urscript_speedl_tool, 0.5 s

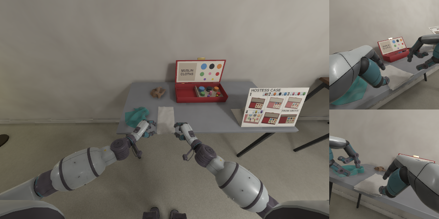R 79 653 399, -45 72 52, -5 -61 79, 15, tips 21 33 153, 23 83 155, 8 55 93. L -74 641 404, 51 74 44, -18 59 -79, 15, tips 22 -33 154, 23 -83 155, 9 -54 93. Base. Head 0 48. Camera 732, 0 74 67, 100 0 0

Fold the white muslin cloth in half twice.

speedl(in_tool([-0.006, -0.080, 0.056, -0.11, 0.01, 0.04]), a=5) # right
rq_move(222) # right
set_thumb([0.000, 0.000, 0.000]) # right
set_index([0.000, 0.000, 0.000]) # right
set_middle([0.000, 0.000, 0.000]) # right
speedl(in_tool([0.013, 0.088, 0.068, 0.25, -0.12, -0.24]), a=5) # left
rq_move(222) # left
set_thumb([0.000, 0.000, 0.000]) # left
set_index([0.000, 0.000, 0.000]) # left
set_middle([0.000, 0.000, 0.000]) # left
set_base([0.000, 0.000, 0.000])
set_head([0.00, 0.00])
